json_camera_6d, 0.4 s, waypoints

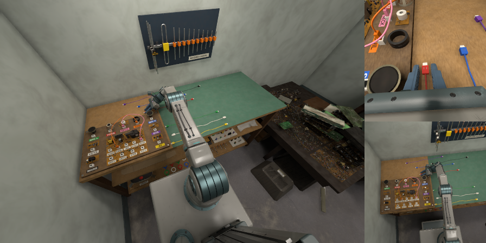R -296 -87 1000, -73 62 29, -39 -72 58, 23. Base. Camera 745, 0 -62 -78
{"arm": {"position": [-0.296, -0.087, 1.000], "rotation": [-0.568, -0.307, -0.764, -0.389, -0.718, 0.578], "gripper": 0.023}, "base": [0.000, 0.000, 0.000]}

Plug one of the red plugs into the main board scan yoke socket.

{"arm": {"position": [-0.296, -0.086, 1.000], "rotation": [-0.568, -0.314, -0.761, -0.389, -0.713, 0.584], "gripper": 0.000}, "base": [0.000, 0.000, 0.000]}
